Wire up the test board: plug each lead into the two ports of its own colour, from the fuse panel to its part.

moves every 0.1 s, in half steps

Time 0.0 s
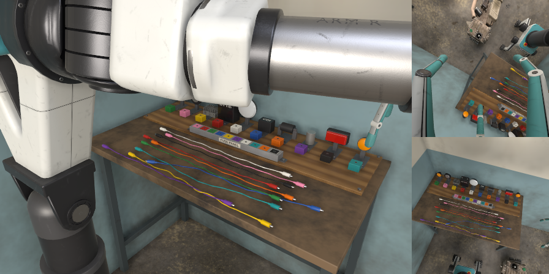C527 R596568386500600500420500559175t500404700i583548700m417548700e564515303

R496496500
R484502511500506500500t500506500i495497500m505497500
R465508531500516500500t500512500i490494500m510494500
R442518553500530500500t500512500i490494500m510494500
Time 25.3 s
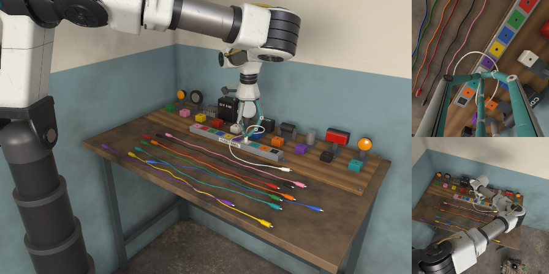C527 R537633516500600501560499580002t500496699i507504699m493506699e537529429

R499492502
R499490502
hold
Rt500506498i492496497m508494497
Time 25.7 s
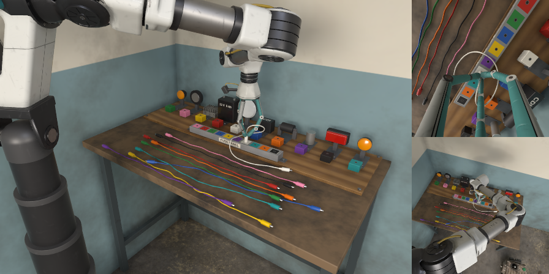C527 R537633517500600500560500580001t500495699i507503699m493505700e537529429

Rt500505498i493497497m507495497
hold
Ri493497498
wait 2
R496496498t500501499i497500498m504497498
R494496499t500493500i505504499m496501499
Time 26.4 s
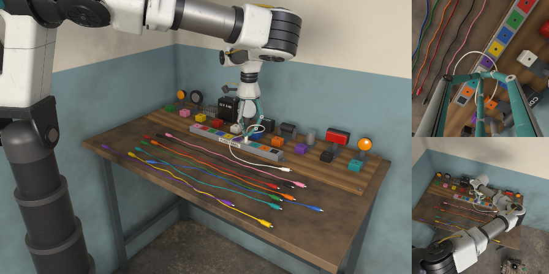C527 R537633517500600500560500580002t500494699i507502700m492505700e537529429

Rt500488500i510507500m492504499
R494488498t500488501i510507501m491505500
R498468495
R501442492t500498500
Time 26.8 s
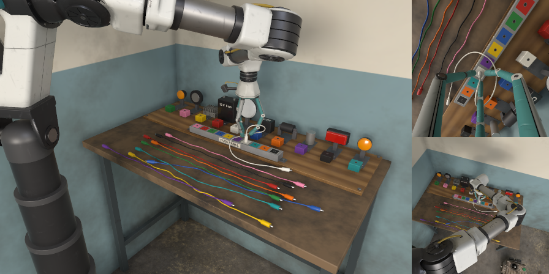C527 R537631517500600500560500580025t500481700i516509700m484509699e537528429

R510420478498496499500
R516412463498490499500m501500500
R522424453494478499500m501500500
R523442451492468499500
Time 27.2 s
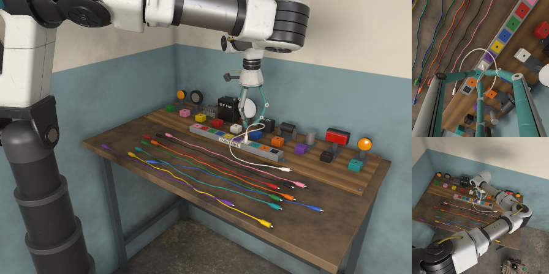C527 R539619513500600500556500583026t500480700i517510700m484510700e539522423

R523460451491458501500m499500500
R526470450489454500500
R528478445490452498500
R531482439490452498500
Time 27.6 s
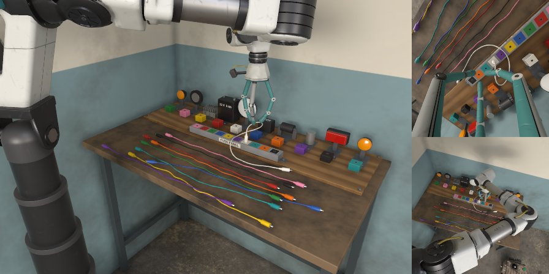C527 R544614505501600495535504593026t500480700i517510700m483510700e540518419

R535486434490452498500
R536490431490452498500
R537494429488452497500
R538498427488452497500
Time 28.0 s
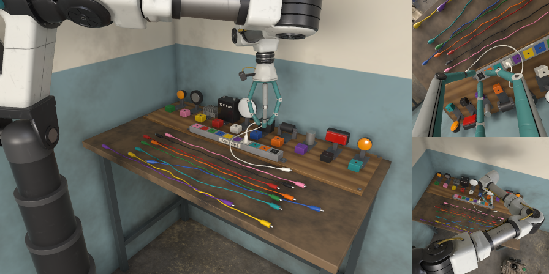C527 R550613494505599490510509599026t500480700i517510700m483510700e541514413

R536504426487452499500
R536508426489452500500
R535512430489452500500
R536514433490452498500
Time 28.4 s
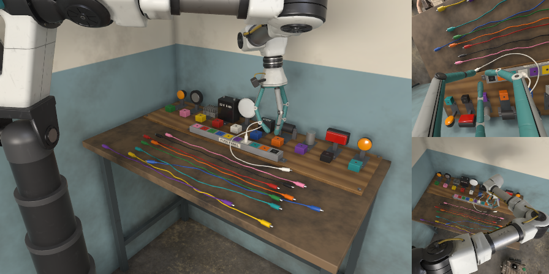C527 R556614483508599486484515598026t500480700i517510700m483510700e541509407

R532520435490450498500
R531524439490450498500
R527528442490452498500
R525532448490452498500
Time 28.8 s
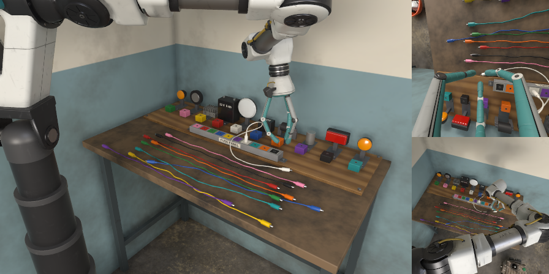C527 R562618473513598484459521589026t500480700i517510700m483510700e541506402

R520536454490452498500
R517538461490452498500
R512542468490452498500
R509546473490452498500
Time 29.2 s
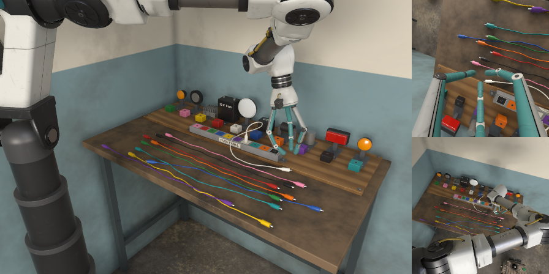C527 R566624467519597482438525574026t500480700i517510700m483510700e540505401

R507552479492460499500
R504558485494468499500
R502558490496480498500
R501552494
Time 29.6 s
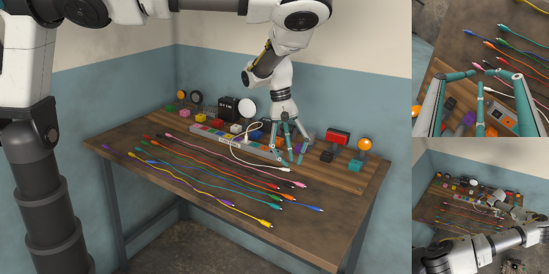C527 R568633464522596482425528559026t500480700i517510700m483510700e541508403

R498536495
R497518497
hold
hold
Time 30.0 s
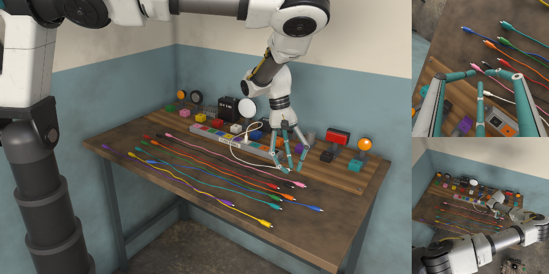C527 R568638464523596483424529558026t500480700i517510700m483510700e541511404

hold
R508510491498502499500t500503500i497498500m503498500
R516522483497502497500t500505499i494496498m506496498
R523532477495504496500t500517494i478487491m522487491
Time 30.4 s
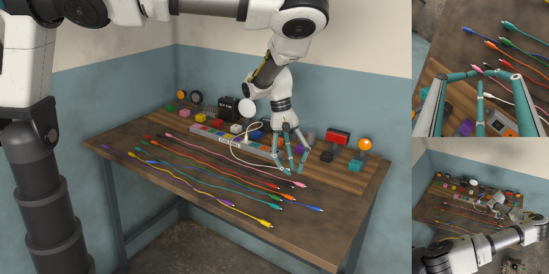C527 R569640462524595482425530558016t500485699i512507698m488507698e541511405

R522534479t500503499i497498499m503498499
R519530482497502497500t500511496i486492495m514492495
R510526487t500493503i508506504m492506504
R506520492
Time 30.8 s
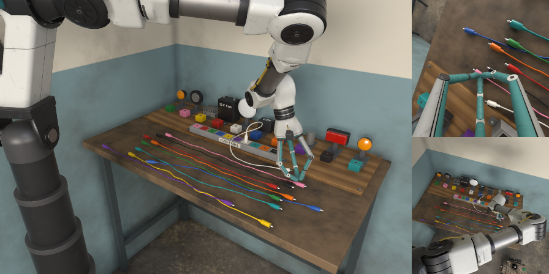C527 R572645460525595480426532559006t500489698i507504698m492504698e540514406

R501516494
R500514496
R499514497
R502510496
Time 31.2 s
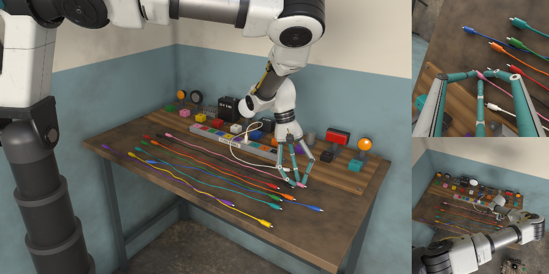C527 R573647459525595480426533559017t500485699i512508699m487508699e540516407

R502510494i501500500
R504510491
R505510489t500500501
Ri498499499m502499499
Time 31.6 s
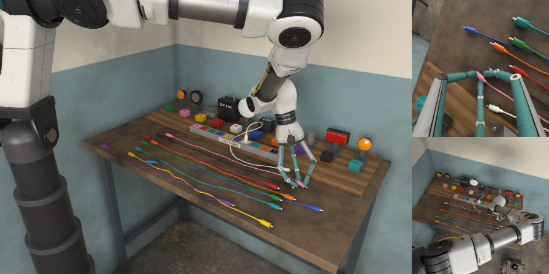C527 R574648459526594480426533558018t500485699i513508699m487508699e540516407

R501504492t500505498i492495497m508495497
Rt500505498i491495497m509494497
Ri494496498
Rm507496498
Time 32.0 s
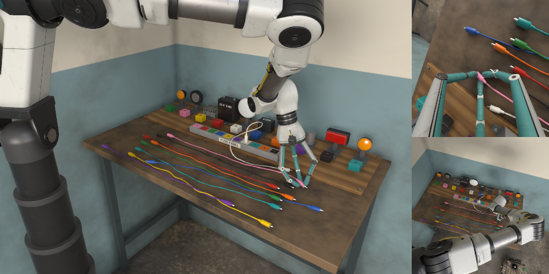C527 R575648458526594480426533559012t500486698i510505698m489507699e540516407

Rt500505499i494496498m508495497
Rt500506498i492496497m509494496
R495504496497500497500t500507498i491495497m511493496
R497506497494500493500t500508498i490494496m512493495
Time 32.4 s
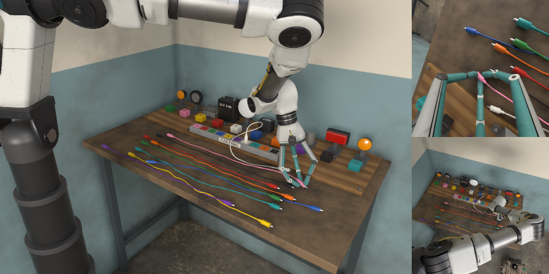C527 R575648458526594479426534558012t500486698i509505698m489506698e540516407

R498506495t500509498i488493496m513492495
Rt500510497i487493495m515491494
R501504494
R501502494
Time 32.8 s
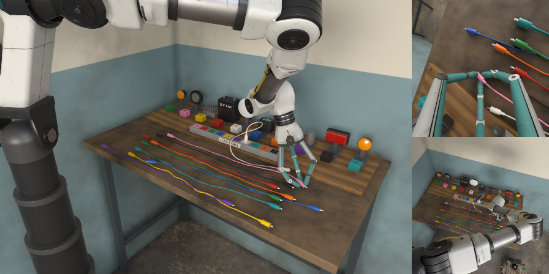C527 R575648458529593477427537558010t500487697i509505698m490506698e540518408

R498486495
R497468497
R494446499
R491432505
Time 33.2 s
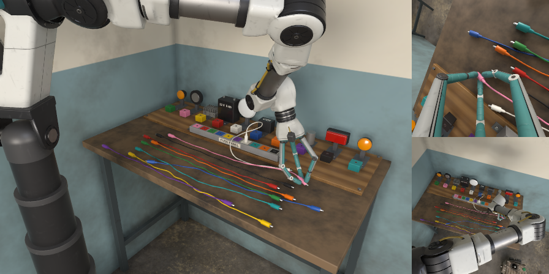C527 R575645458528593477427536558010t500487697i509505698m490506698e540515406

R489442504
R493464501t500508498i486493494
hold
hold
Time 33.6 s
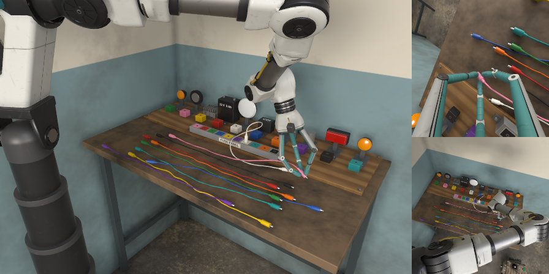C527 R574638458528593477427536558009t500488698i509504698m490505698e541511404

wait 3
R498494499
R498492499t500514495i478489489m523488489
R498488499t500519493i472486486m529485486
R496488498i472486486m530484485
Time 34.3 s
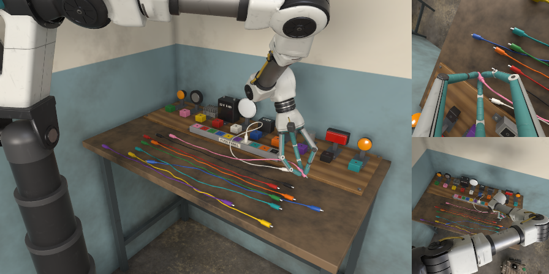C527 R574638458528593477427536558008t500489697i508504697m490505698e541511404

R496488498t500518493i472486486
R496490498
R498492499
hold
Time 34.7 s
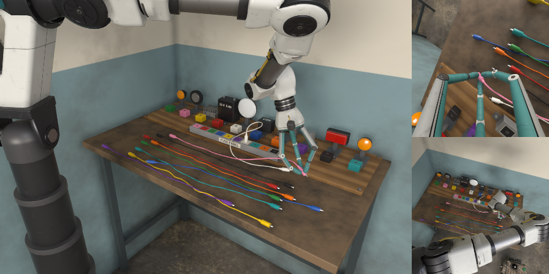C527 R574636458528593477427536558007t500490697i508504697m490505698e541510404

hold
hold
R487474510501498503500
R473450521503496508500t500516494i473488487m529485486
R452434547506492516500
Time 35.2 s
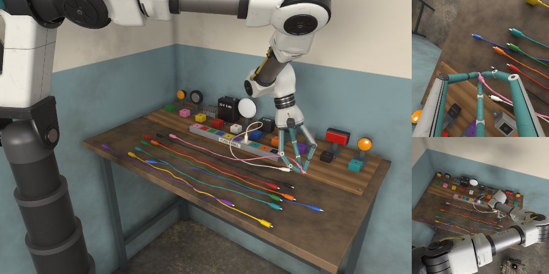C527 R573634460527594478426535557007t500490697i508504697m490505698e541509403

R431432564509488524500
R416440584510486526500t500515494m528486486
R408448593510484526500
R403456598511486524500
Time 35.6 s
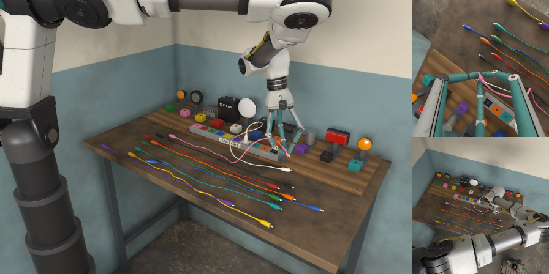C527 R561625472517597484419523553007t500490697i508504697m490505698e541507403

R400462601511486524500
R399466602509486524500
R399470602509488524500e500536555
R400474605508488521500t500514495i473489487
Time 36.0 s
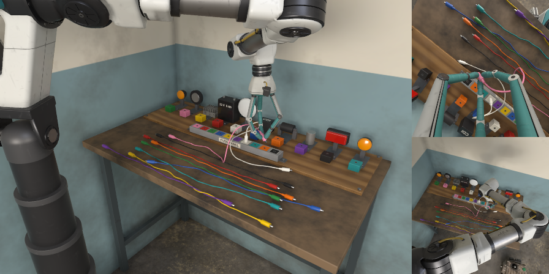C527 R545620488505599490413509548007t500490697i508504697m490506698e541513409

R402476606510488522500
R400480605510488522500
R402482606510488522500
R402486606510486522500
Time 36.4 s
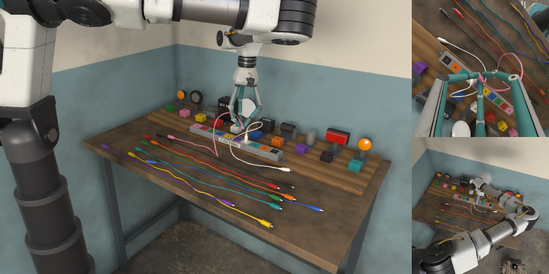C527 R529617505494600496410496542007t500490697i508504697m490506698e540519420

R404488607509486524500
R403490609511486524500
R404492611512486527500e474538585
R407496610514484528500
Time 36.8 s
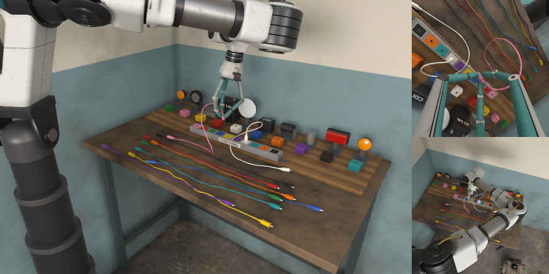C527 R513616523481598500408482535007t500490697i508504697m490506698e536526433

R410498612515484530500i473490487m529487486
R416504610516482533500
R424508605517480536500
R438512593518478538500
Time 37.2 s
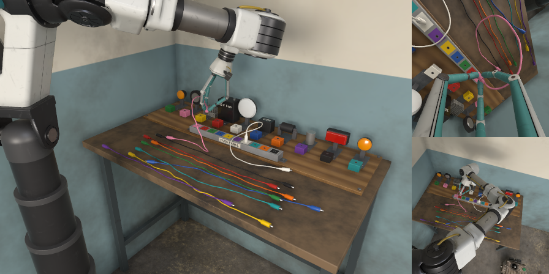C527 R501616539466594504409466525007t500490697i508505697m490506698e531532447

R452518577518478538500
R468526558515482530500
R480532541509488519500
R488524523t500518493i475486488m527484487
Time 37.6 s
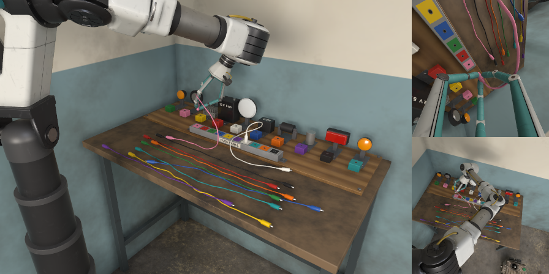C527 R492619552447584507416447511007t500490697i508505697m490506698e524538457

hold
hold
hold
hold
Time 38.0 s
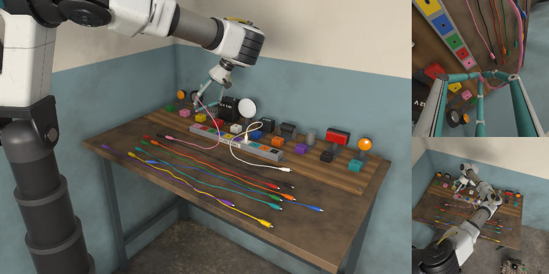C527 R491621554446584507417445510007t500490697i508504697m490505698e522540458

R504516495
R508536491
R511550490
R508554491498500499500
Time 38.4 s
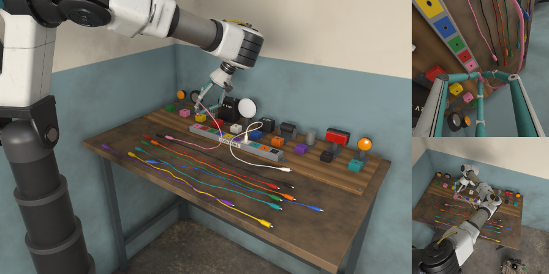C527 R492626553446584506417445510007t500490697i508504697m490505698e521541459

R502548494
R497540497
R493528501
R490518502501500498500
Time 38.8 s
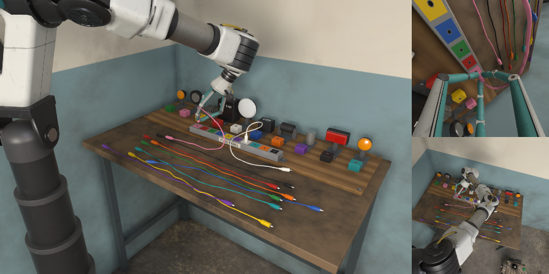C527 R493633552446584506417446510007t500490697i508504697m490505698e519544460

R489512504e489502515
R488510503
R492506499
R495504496
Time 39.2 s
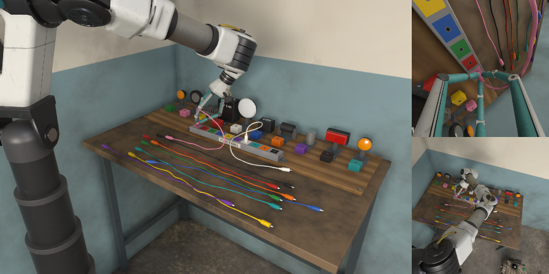C527 R492635553446584506416446510007t500490697i508504697m490505698e518545462

R502502496
R502504501
R498504504
R493506501
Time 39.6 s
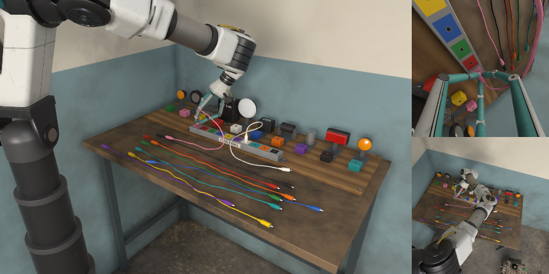C527 R492636553446584506417446510007t500491697i508504697m491506698e517545462

R493506495
R498506490
R503506493
R505504498
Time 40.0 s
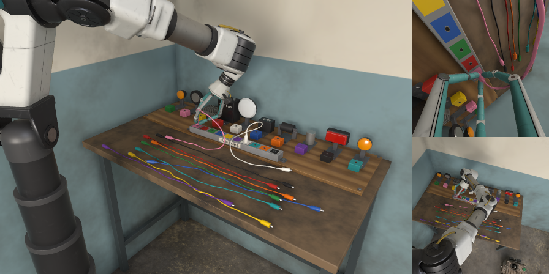C527 R492636553446584506417446510007t500491697i508504698m491506698e517545462

R502506501
R496506498
hold
R498506495
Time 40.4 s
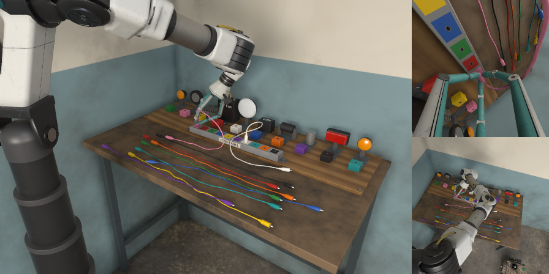C527 R492637553446584506417446510007t500491697i508505697m491507698e517545462

hold
hold
R496502500491500490500t500518493i472484486m529482486
R492502503486500483500t500520492i470483485m530481484
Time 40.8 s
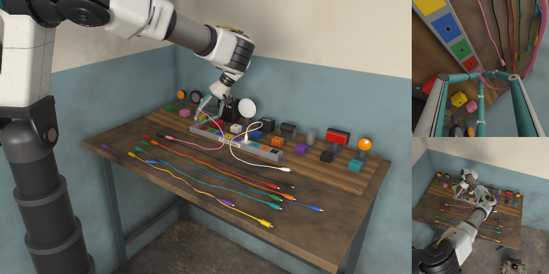C527 R492637553447584506416446510007t500492696i508505697m491507698e516545462

R490504502486500483500m531480484
R494510499i470483484
hold
hold
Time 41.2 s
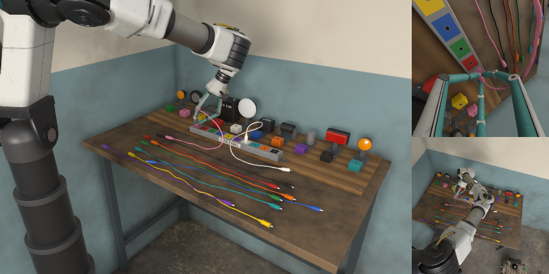C527 R491637554452588501413453513006t500492696i508505697m491507698e515545466

hold
R498512495
R498516495
hold
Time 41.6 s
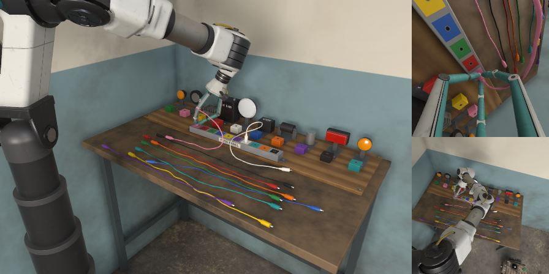C527 R491638554453588501413453513006t500492696i508504698m491507698e514545466

hold
hold
R498502495
R497498497
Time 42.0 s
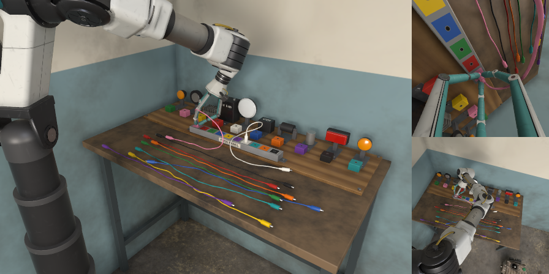C527 R491638554453588501413453513006t500492696i508504697m491507698e514545466

R497492497
R497488497
hold
hold
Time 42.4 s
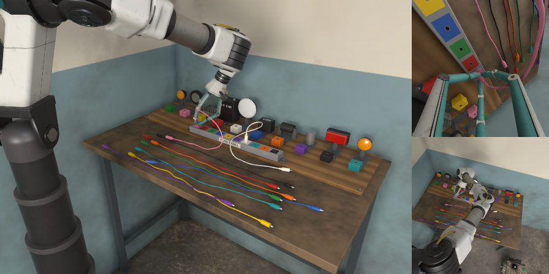C527 R491638554453588500413453513006t500491697i508503698m491506698e515545465

hold
R499494497m531481484
R496496498t500514495i478489490m522486489
Rt500500499i495499498m506496497
R496488498t500491502i507506501m494503501
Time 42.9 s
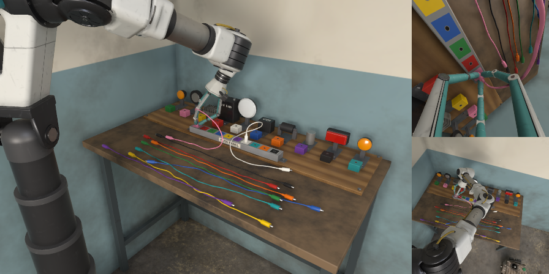C527 R491638554453588500413453513008t500490697i509503698m491506698e515545465

R497464497t500490503i508507502m492504502
R495436496t500491503i509507502m492504502
R484414491498506499500t500497501i504503501m496502501e532464481
R472408488496512500500i501500500m499500500
